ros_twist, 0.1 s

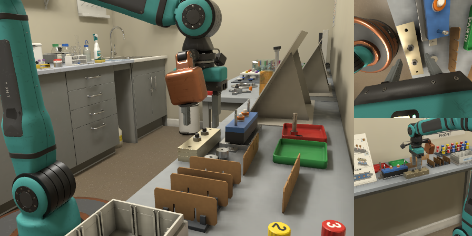R 487 233 70, 0 0 -100, 92 39 0, 58. Camera 952 -253 244, -73 64 -24, 67 74 -4

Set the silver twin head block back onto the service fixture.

twist: {linear: {x: -0.004, y: 0.003, z: -0.101}, angular: {x: 0.00, y: 0.00, z: 0.00}}
gripper: {position: 0.058}
